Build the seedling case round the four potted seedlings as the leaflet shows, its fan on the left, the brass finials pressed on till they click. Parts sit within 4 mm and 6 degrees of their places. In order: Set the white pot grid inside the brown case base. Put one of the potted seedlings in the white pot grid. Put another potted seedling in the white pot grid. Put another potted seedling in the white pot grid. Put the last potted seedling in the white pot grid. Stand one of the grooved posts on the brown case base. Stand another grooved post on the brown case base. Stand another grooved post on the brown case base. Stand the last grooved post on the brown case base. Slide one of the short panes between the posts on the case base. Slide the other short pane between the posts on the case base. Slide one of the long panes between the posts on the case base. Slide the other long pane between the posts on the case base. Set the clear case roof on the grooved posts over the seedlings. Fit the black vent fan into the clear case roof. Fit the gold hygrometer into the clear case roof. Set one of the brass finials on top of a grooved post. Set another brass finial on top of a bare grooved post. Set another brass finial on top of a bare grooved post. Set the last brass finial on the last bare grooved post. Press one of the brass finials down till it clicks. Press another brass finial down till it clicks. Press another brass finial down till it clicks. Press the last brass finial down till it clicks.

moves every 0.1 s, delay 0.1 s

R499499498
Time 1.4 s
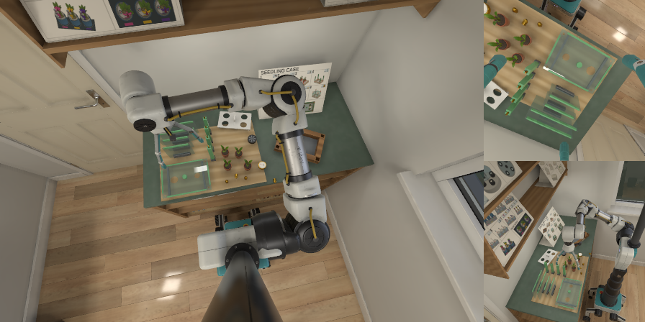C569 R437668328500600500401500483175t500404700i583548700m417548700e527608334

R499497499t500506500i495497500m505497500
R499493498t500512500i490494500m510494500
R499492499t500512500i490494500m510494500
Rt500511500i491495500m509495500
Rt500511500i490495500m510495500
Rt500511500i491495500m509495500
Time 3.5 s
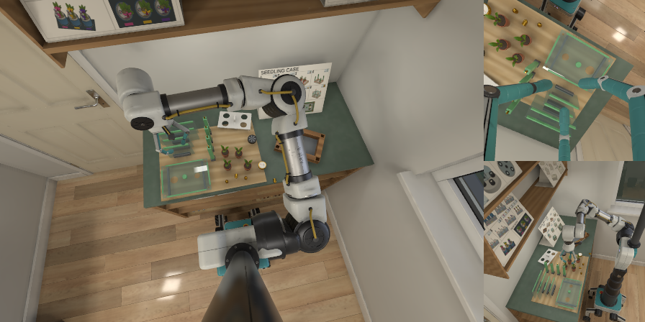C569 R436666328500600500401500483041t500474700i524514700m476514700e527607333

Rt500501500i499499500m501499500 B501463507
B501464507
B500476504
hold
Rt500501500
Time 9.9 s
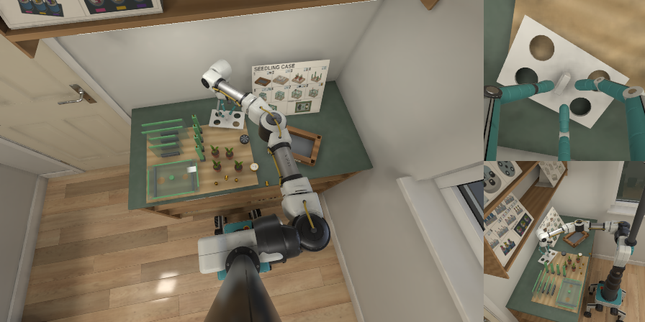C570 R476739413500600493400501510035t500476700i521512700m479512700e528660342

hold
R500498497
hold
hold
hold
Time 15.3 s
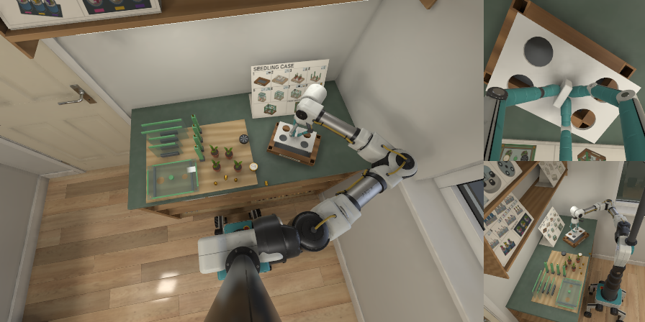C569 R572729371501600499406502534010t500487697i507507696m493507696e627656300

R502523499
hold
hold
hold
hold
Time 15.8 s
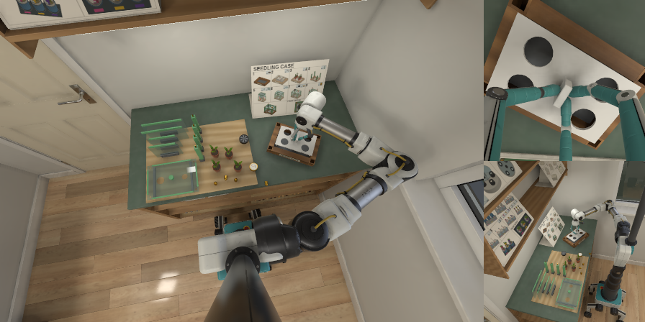C569 R573737371502600498406502534010t500487697i507507696m493507696e628657299

hold
hold
hold
R498498500
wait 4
R499499499
R499502498
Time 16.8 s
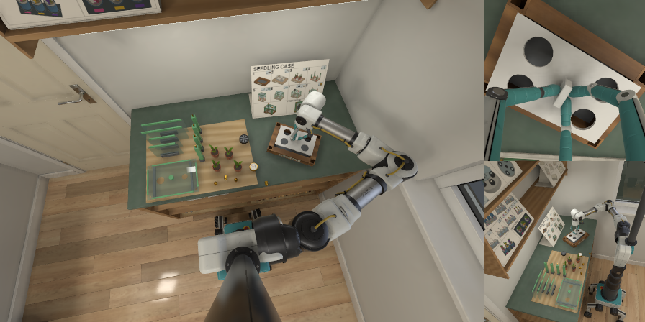C569 R573737371502600498406502534010t500487697i507507696m493507696e627657299

R499504498
R499506498
R499506498
R499506499
R499505499
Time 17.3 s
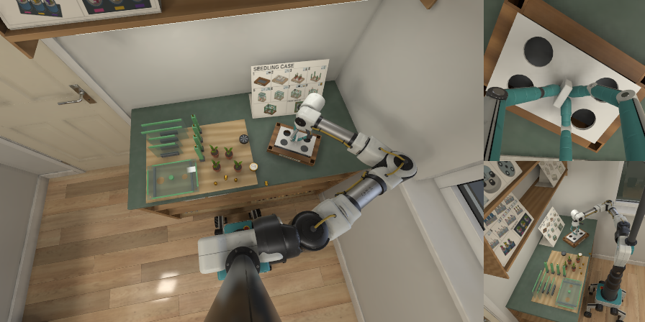C569 R573739371502600498406502534010t500487697i507507696m493507696e627658299

R499503499
hold
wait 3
R498499499
R498500499
R498502499
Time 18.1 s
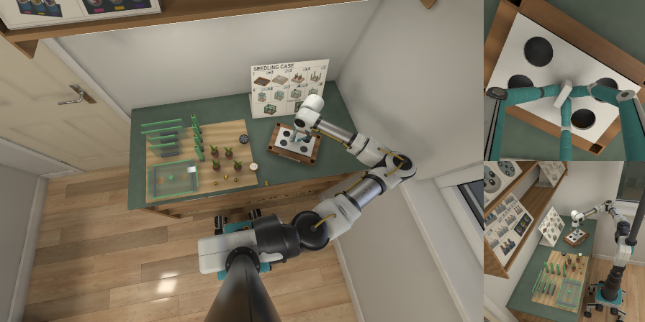C569 R573741371502600498406502534010t500487697i507507696m493507696e627658300

R499504498
R499505498
R499505498
R499506499
R499506499
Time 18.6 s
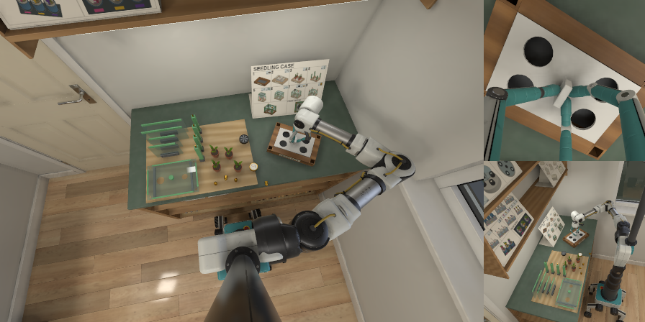C569 R573743371502600498406502534010t500487697i507507696m493507696e627659300

R499506499
R499505499
R499505499
R499505499
hold
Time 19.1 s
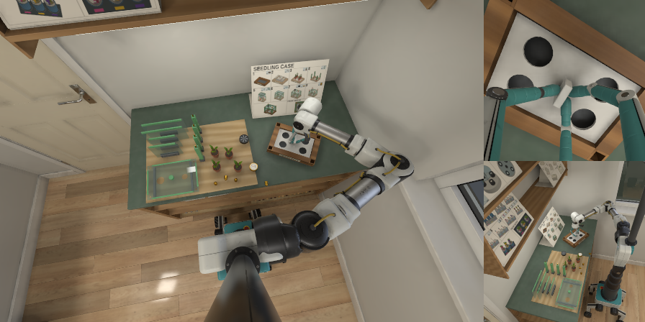C569 R573746371502600498406502534010t500487697i508507696m493507696e627660300

hold
hold
hold
Rt500509497i498494498m502494498
Rt500503499i499498499m500498499
Rt500499500i501500500m499500500
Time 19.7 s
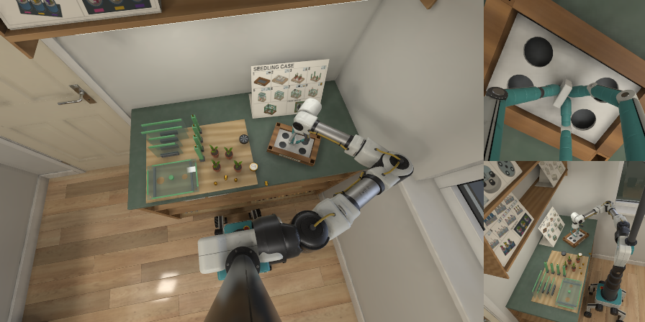C569 R573747371502600498406502534010t500487697i508507696m493507696e627660300

Rt500499500i501501500m499501500
Rt500499500i502501500m498501500
Rt500498500i503501500m497501500
Rt500497499i503501500m497501500
hold
Rt500497501i505501502m495501502
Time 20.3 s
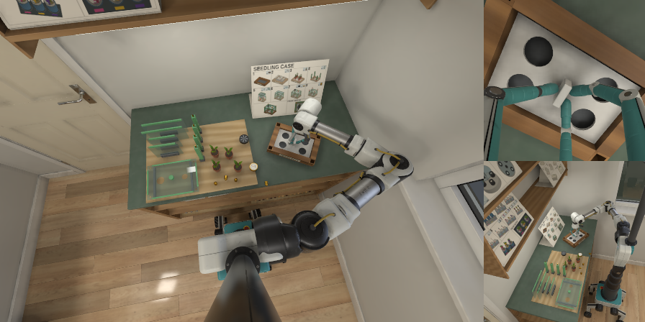C569 R573747371502600499406502534017t500483698i511509696m489509696e627660300

Rt500497502i506501502m494501502
Rt500497502i506501502m494501502
Rt500498501i504501501m496501501
hold
hold
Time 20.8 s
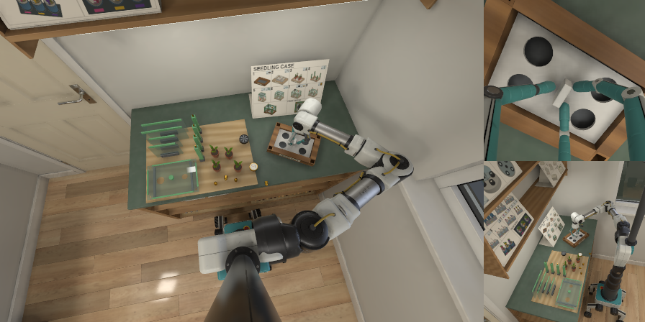C569 R573747371502600499406502534030t500478699i518511699m482511699e627660300

R499487498t500496500i504502501m496502501
R499474498t500490500i509505501m491505501
R497458498500499500500t500486500i512507500m488507500
R494452498t500490500
R487458497500497500500i505503500m495503500
R478471495500496500500e496491507
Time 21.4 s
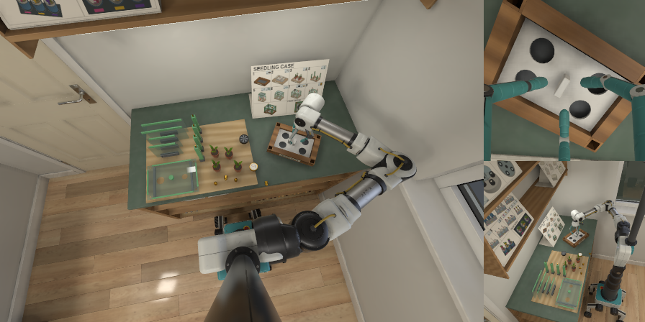C569 R572735371502600499406502534058t500464699i530518699m469518699e627657300

R465481491500494500500
R453486489500491500500
R441486486500488500500
R433486485500486501500
R429486484500485501500e474496532
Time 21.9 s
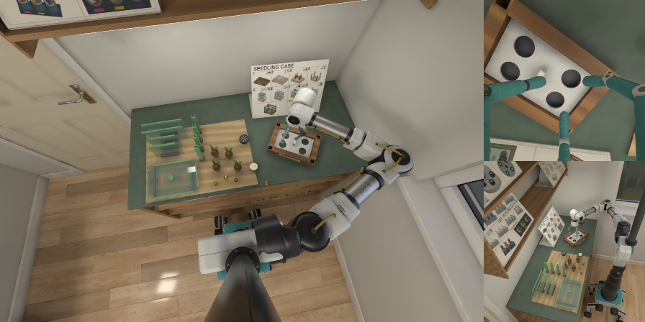C569 R558728368502600499403502525060t500464699i531518700m468518700e623655306

R428486483500484501500
R427485483500484501500
R427485483500484501500
R427486483500484501500
R427486483500484501500e454493535
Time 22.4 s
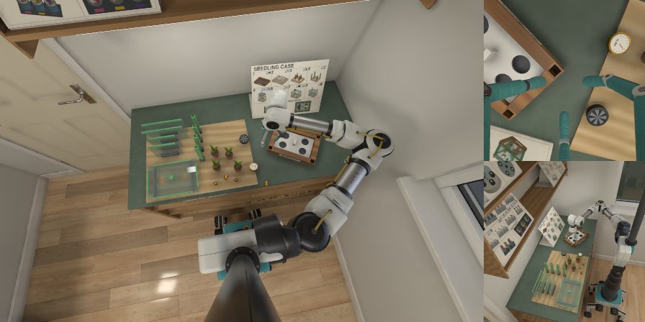C569 R530723362501600499400501503060t500464699i531518700m468518700e610654320

R427485483500484500500
R427485483500485500500
R428486483500485501500
R432487484500486501500
R442488486500488501500
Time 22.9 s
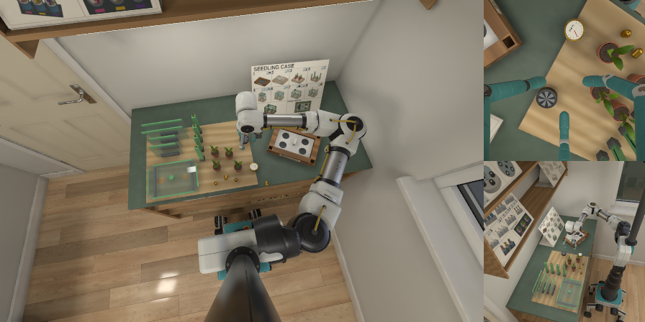C570 R498717355501600500402501479060t500464699i531518700m468518700e584651337

R454492488500491501500
R466503491500494501500
R476515493501496501500e481507506
R485526496e491512503
R493530497
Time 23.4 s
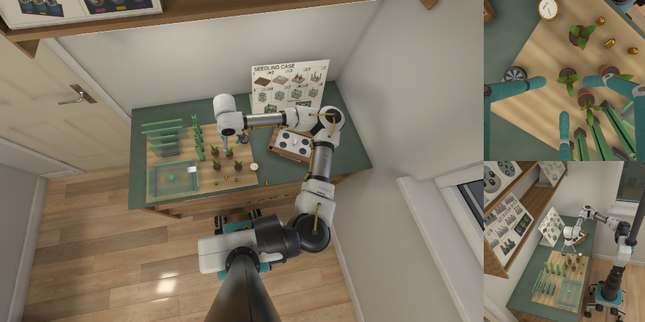C569 R484717351500600500405500469060t500464699i531518700m468518700e574651341

R497522498500499500500
R499513498
hold
hold
hold
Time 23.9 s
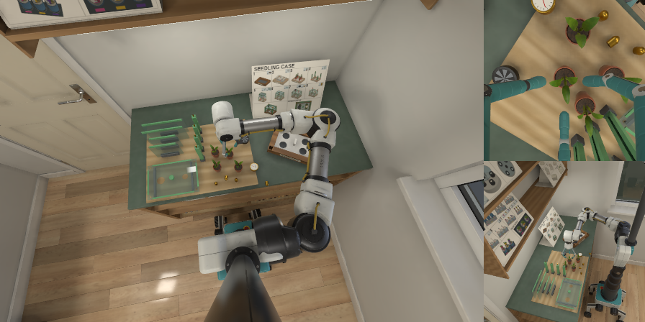C570 R482725351500600500405500468060t500464699i531518700m468518700e572655341

hold
hold
R499507499
R499516498
R499527498
R499533498
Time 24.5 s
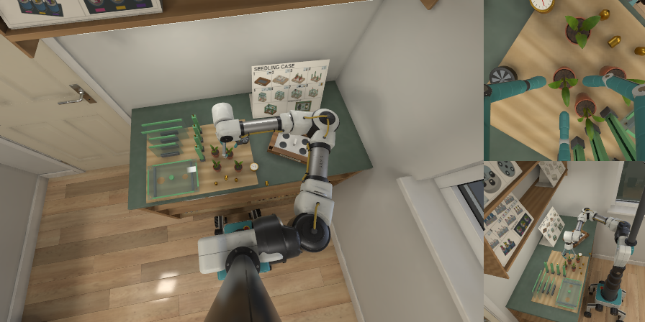C569 R482728351500600500405500468060t500464699i531518700m468518700e572656341

R500536499
R500535499
R500530499
R499523498
R499514498
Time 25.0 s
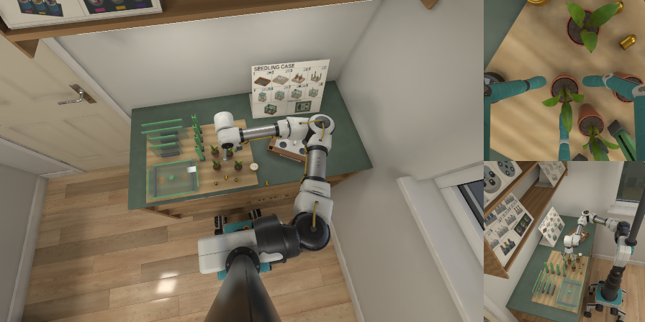C570 R482741351500600500405500468060t500464699i531518700m468518700e572664340

hold
R499502499
hold
hold
hold
Rt500505500i495497500m505497500
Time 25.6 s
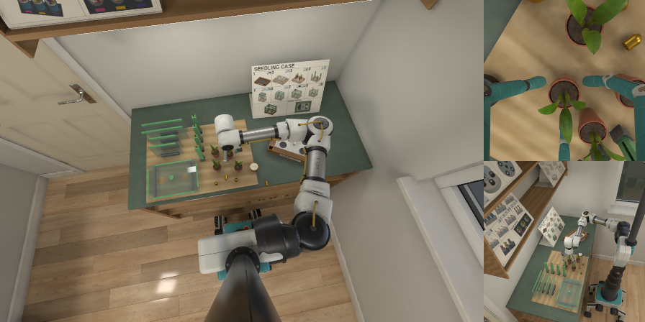C570 R482744351500600500405500468060t500464699i531518700m468518700e572666340

Rt500511500i490494500m510494500
Rt500507500i495497500m505497500
Rt500505499i494496499m506496499
Rt500504499i493496498m506497498
Rt500506499i492495498m507496498
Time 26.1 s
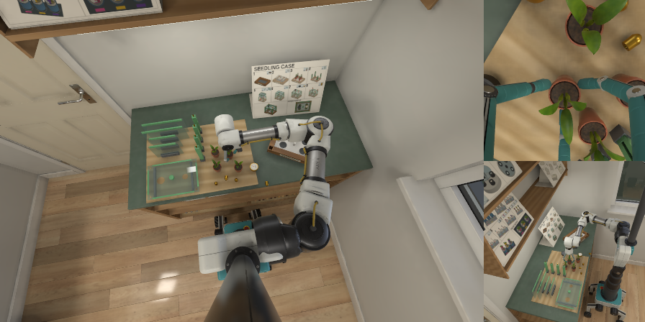C570 R482744351500600500405500468043t500472699i524514699m476514699e572666340

hold
hold
hold
R499488499
R500476499
R502463500e505478501
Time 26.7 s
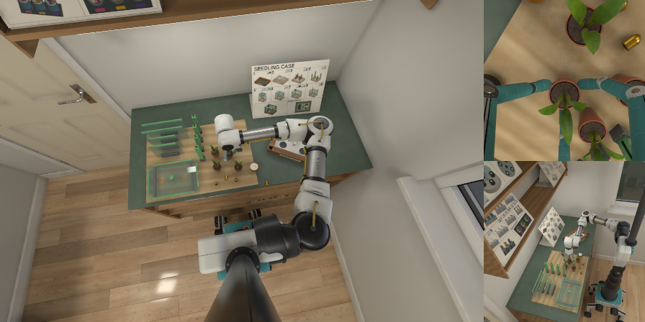C570 R482743350500600500405500468042t500473699i524514699m477513699e572666340

R505459501
R511466503500501500500
R519478506
R531488511500502500500
R542493516500502500500
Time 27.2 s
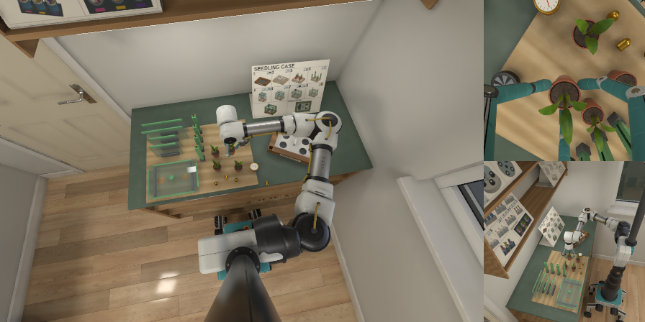C570 R486731352500600500405500469042t500473699i524514699m477513699e576658340

R553495520500503500500
R560495522500503499500
R564495523500504499500e548495475
R565495524e547494473
R565494524500504499500e546494471
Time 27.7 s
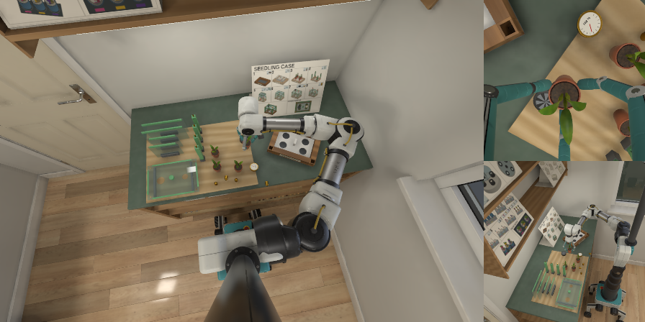C570 R508729361500600500404500473042t500473699i524514699m477513699e593657333

R565495524e540496472
R565494524500504499500e537497472
R565494525500504499500e533497473
R565494525500504499500e531498473
R565494524500503499500e529498473
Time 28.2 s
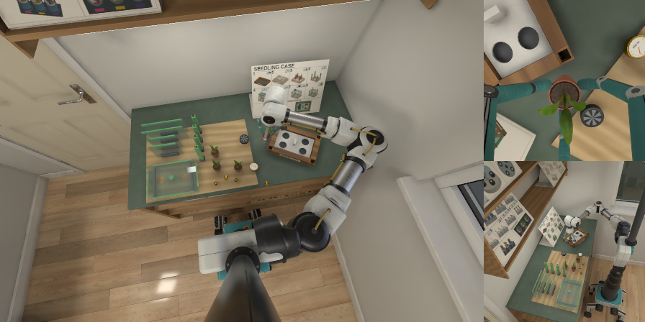C570 R534727372500600499403500477042t500473699i524514699m477513699e609655322

R562495523501503499500e524498476
R558495521501503499500
R547496517
R536500513500502499500
R525510509
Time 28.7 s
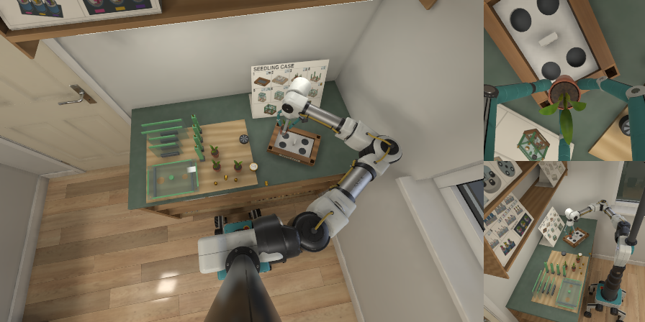C569 R557727381501600500402501481042t500473699i524514699m477513699e617655313

R516522506
R508530503
R504531500
R500522499
R499512498
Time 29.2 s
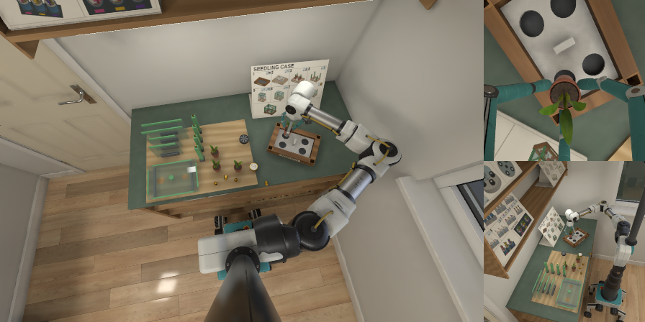C570 R563736383501600499402501482042t500473699i524514699m477513699e619658311

hold
hold
hold
hold
R499500499
R499501498
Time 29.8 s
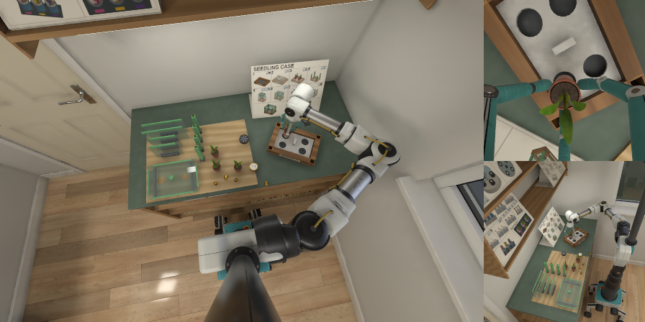C570 R563738383501600499402501482042t500473699i524514699m477513699e619659311

R499503498
R499504498500500501500
R499505499
R499505499
R499505499
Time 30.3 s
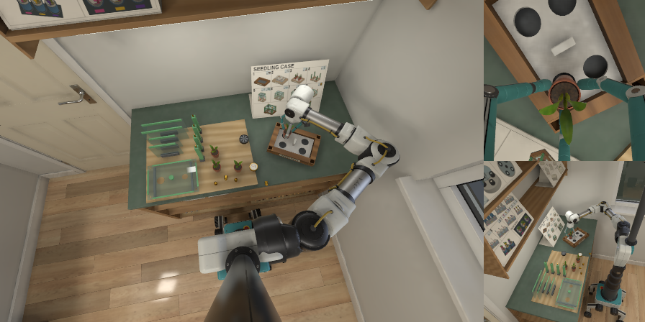C570 R563741383501600499402500482042t500473699i524514699m477513699e619660311

R499505499
R499505499
R499505499
R499505499m507498499
R499505499
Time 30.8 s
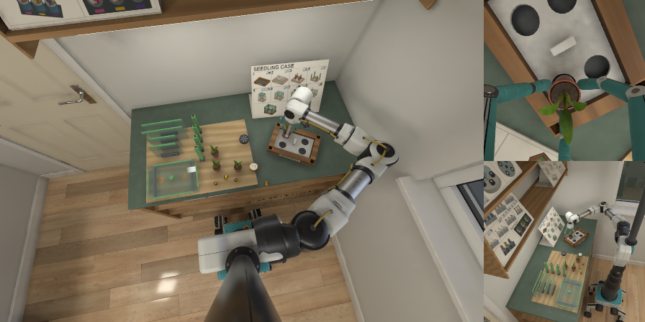C570 R563743383500600499402500482042t500473699i524514699m477513699e619661311

R500505499
R500505499
R499504499
hold
Rm506496498
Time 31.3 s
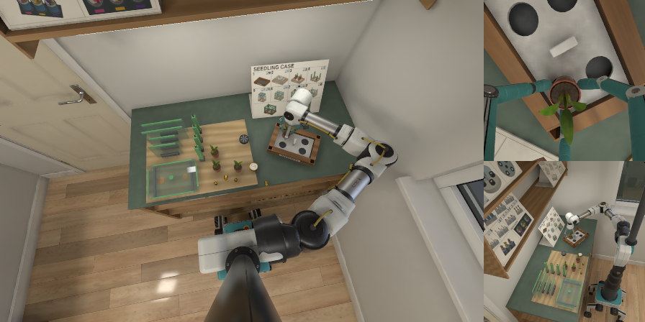C570 R563746383501600499402500482042t500473699i524514699m477514699e618662311

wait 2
Rt500503499i496498499m503498499
Rt500501500i500500501m500501500
Rt500499500i501501500m499501500
Rt500498500i501501500m499501500
Rt500497500i502501499m498501500
Rt500497500i502501500m497501500
Rt500495500i504502500m495503500
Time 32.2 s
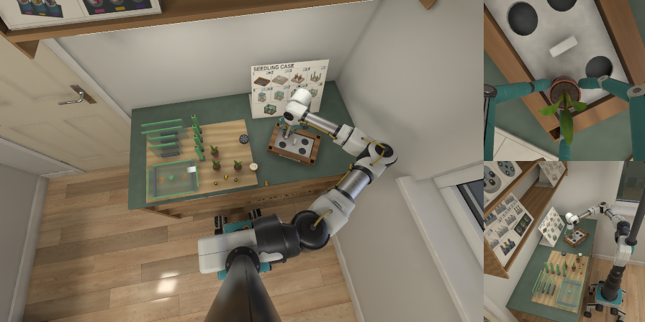C570 R563746383500600499402500482047t500470699i526515699m475515699e618662311

hold
Rt500497500i503502500
Rm499500500
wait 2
R500487498t500498500i501501500m498501500
R500474498e503489498
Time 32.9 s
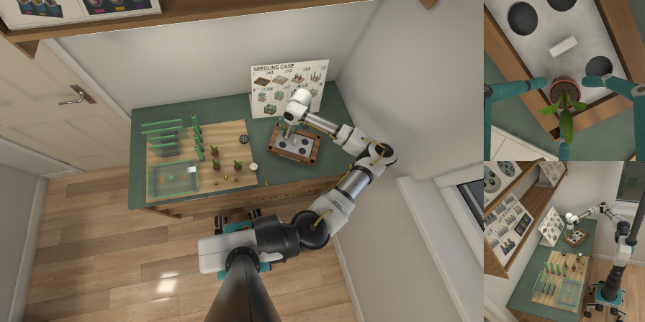C570 R563746383500600499402500482057t500465699i530517699m470517699e618662311

R499455499
R498443499
R495441498
R490447496
R483463493
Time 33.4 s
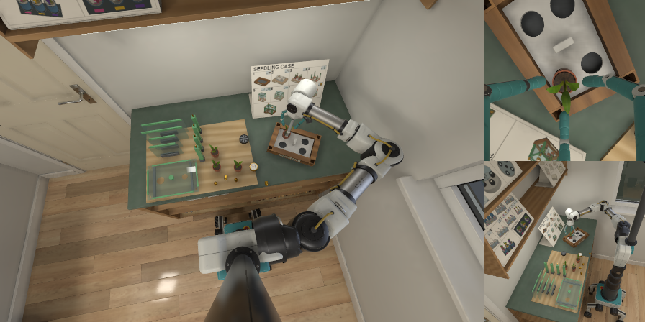C570 R562730383500600500402500482060t500464699i531518699m469518699e619656311

R475477492
R463488488e490495511
R451492485e484496517
R441494482500501500500e478496522
R434495480e474499525
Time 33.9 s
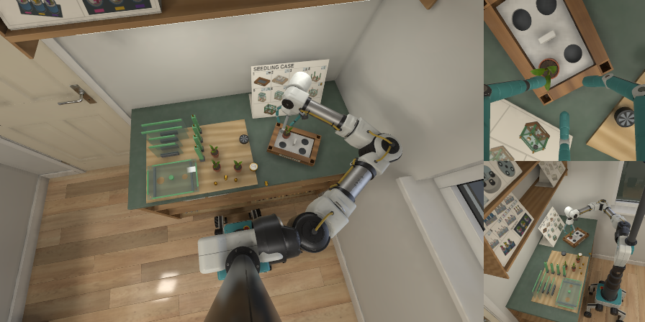C570 R552720380501600500402500482060t500464699i531518699m469518699e615653315

R431495479e471498526
R430495478e466498528
R429494478e465497527
R429494478500501500500
R430494479
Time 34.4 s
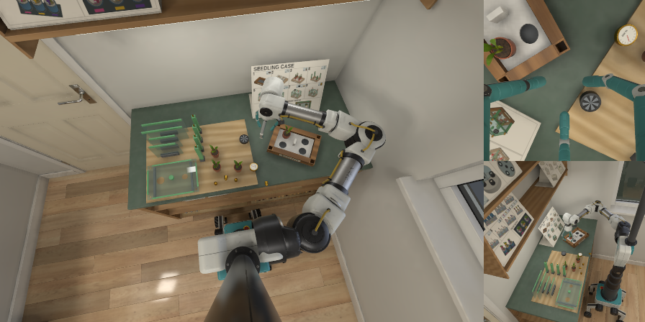C570 R525718372501600500401501483060t500464699i531518699m469518699e603651326

R430494479
R430494479
R430494478500500501500e449496523
R430494478e449494520
R430494478500501501500
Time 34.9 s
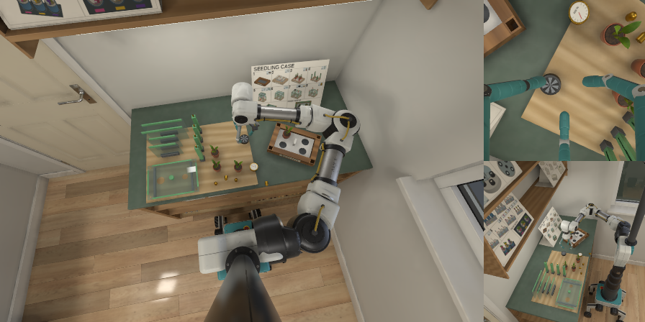C570 R495716363501600500401501484060t500464699i531518699m469518699e579649338

R431494479
R435495480
R445496483
R456499486
R468508489
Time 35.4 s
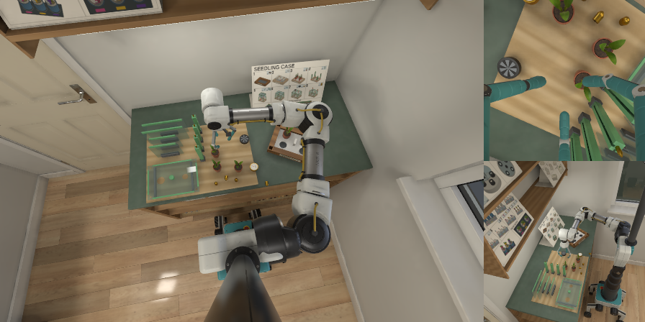C570 R472715356501600499401501485060t500464699i531518699m469518699e561648343

R476519492
R485528495
R492530497e495515501
R497522498
R499512498
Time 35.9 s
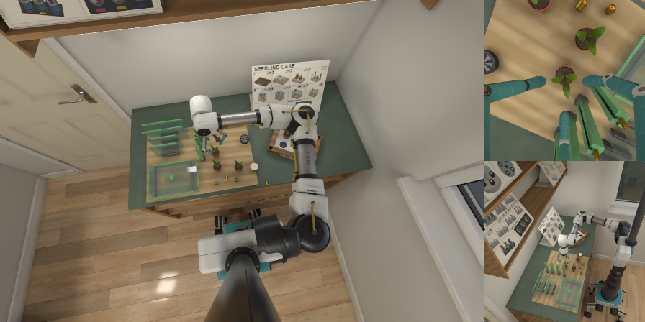C570 R463722353501600499401500485060t500464699i531518699m469518699e553652344

hold
hold
hold
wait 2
R499508498
R500517498501500500500
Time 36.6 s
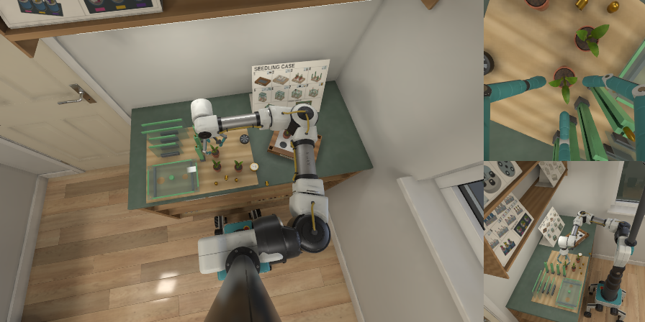C570 R462725353500600499401500485060t500464699i531518699m469518699e553653344

R500527498
R499532498
R499535498
R499536499
R499531499
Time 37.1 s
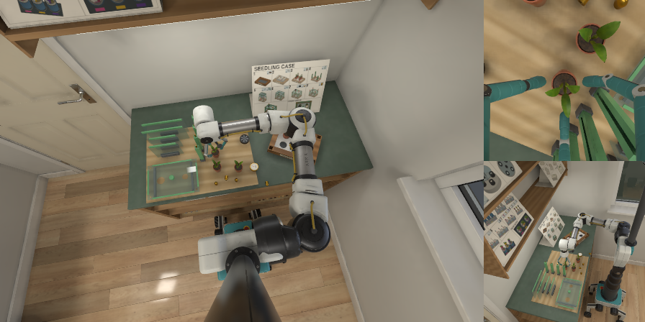C570 R462736353500600500401500485060t500464699i531518699m469518699e553660344

R499524499
R499514498
hold
hold
hold
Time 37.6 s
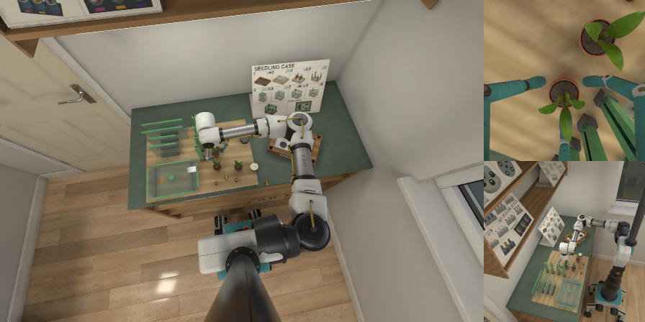C570 R462744353500600500401500485060t500464699i531518699m469518699e553664343

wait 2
Rt500502500i498498500m502499500
Rt500508500i493496500m507496500
Rt500512500i490494500m510494500
Rt500501500i498499500m502499500
Rt500504499i493496498m506496499
